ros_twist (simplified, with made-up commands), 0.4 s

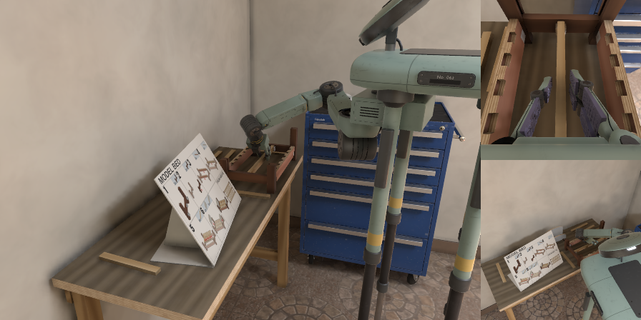R 690 -188 74, 15 -67 -73, -97 -22 1, 30. Base. Camera -106 1187 660, 52 -77 -36, -83 -55 -2

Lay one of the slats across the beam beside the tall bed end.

twist: {linear: {x: 0.005, y: 0.026, z: 0.084}, angular: {x: 0.00, y: 0.00, z: 0.00}}
gripper: {position: 0.042}
cmd_vel: {linear: {x: 0.000, y: 0.000}, angular: {z: 0.000}}
